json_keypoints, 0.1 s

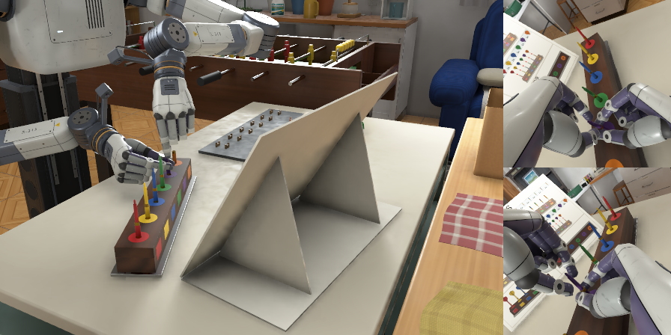R 453 -52 73, 77 58 -27, 60 -80 0, 0, tips 16 39 125, 17 54 125, 6 45 63, -10 43 56, -22 42 51. L 456 -50 108, -1 0 -100, -77 64 0, 5, tips 15 -33 124, 15 -61 125, 7 -43 75, -10 -40 66, -21 -39 59. Base. Camera 1148 -628 448, -58 71 -40, 77 63 0
{"right": {"points": [361.5, -121.8, 106.0, 447.4, -44.0, 73.0, 459.4, -60.0, 73.0], "thumb": [15.6, 38.9, 124.5], "index": [16.7, 54.3, 125.1], "middle": [6.4, 44.9, 62.9], "ring": [-10.1, 43.1, 56.2], "little": [-22.2, 41.7, 50.8]}, "left": {"points": [457.1, -49.6, 227.8, 447.0, -42.1, 107.8, 465.9, -57.8, 107.8], "thumb": [14.9, -32.5, 123.9], "index": [15.4, -60.8, 125.4], "middle": [6.5, -43.4, 74.6], "ring": [-9.8, -40.3, 66.1], "little": [-21.2, -39.1, 59.3]}, "base": [0.0, 0.0, 0.000]}

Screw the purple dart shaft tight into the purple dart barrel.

{"right": {"points": [360.5, -122.9, 105.9, 446.4, -45.2, 72.9, 458.4, -61.2, 72.8], "thumb": [16.0, 49.6, 121.0], "index": [18.2, 44.2, 121.3], "middle": [6.4, 45.0, 62.8], "ring": [-10.3, 43.1, 56.4], "little": [-21.6, 41.7, 51.5]}, "left": {"points": [456.7, -50.9, 228.8, 445.3, -46.4, 108.8, 468.7, -55.1, 108.8], "index": [15.6, -61.1, 126.2], "middle": [6.5, -43.3, 74.6], "ring": [-9.9, -40.8, 66.1], "little": [-20.9, -39.1, 59.3]}}
